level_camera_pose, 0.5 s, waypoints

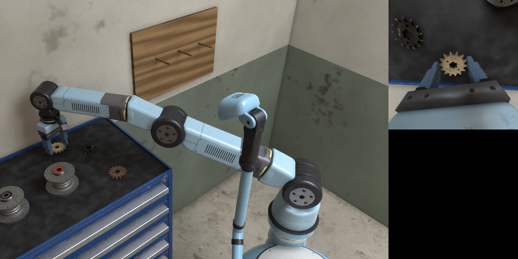R -486 976 1163, 0 100 0, -53 0 -85, 63. Camera 1011, 2 60 80, 100 -4 0
R379744541500600500447500415063

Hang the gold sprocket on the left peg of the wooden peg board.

R381736542500600500447500415054
